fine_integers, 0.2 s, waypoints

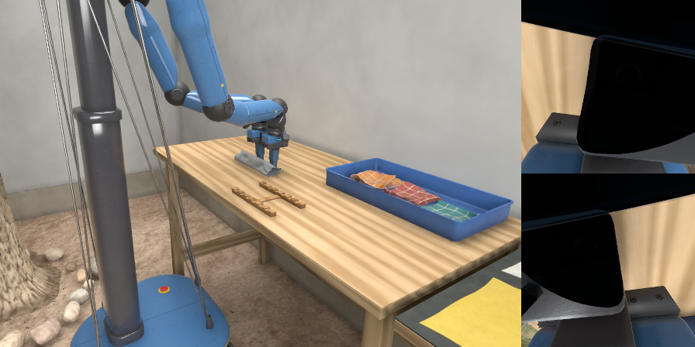R 497 -53 25, -1 7 -100, 100 0 -1, 0. L 497 41 24, 0 -6 -100, -100 0 0, 0. Base. Camera -331 -1233 478, 52 79 -32, 84 -54 1
49681,-5338,2521,-21816,-21874,-669,0,49656,4127,2384,21894,-21911,749,0,0,0,0

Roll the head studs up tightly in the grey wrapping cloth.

49681,-5338,3321,-21745,-21835,-566,0,49656,4127,2984,21867,-21882,629,0,0,-8,2
